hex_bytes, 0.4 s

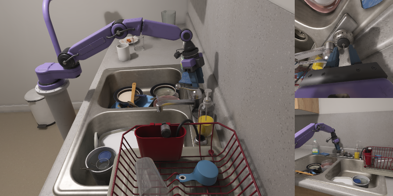R 180 523 835, 23 95 -21, 66 0 75, 33. Camera 756, -5 57 82, 100 9 0

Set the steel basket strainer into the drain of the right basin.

7FA8078FF800800800A67
